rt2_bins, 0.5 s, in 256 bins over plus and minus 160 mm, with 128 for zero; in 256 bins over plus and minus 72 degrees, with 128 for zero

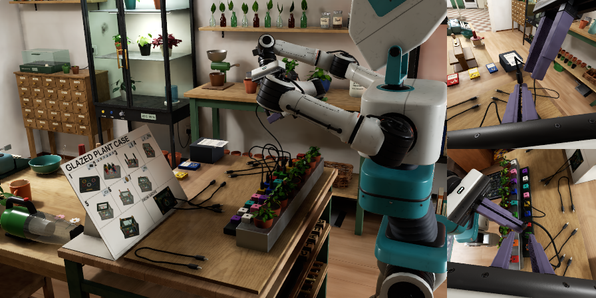R 514 -216 281, -27 49 -83, 91 -16 -39, 32. L 497 -178 249, 70 -46 -55, -42 -89 20, 4. Base. Camera -57 1386 721, 41 -85 -33, -90 -43 -3

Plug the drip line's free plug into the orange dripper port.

0 133 148 129 126 128 129 191 128 128 128 128 128 128 255 128 128 128
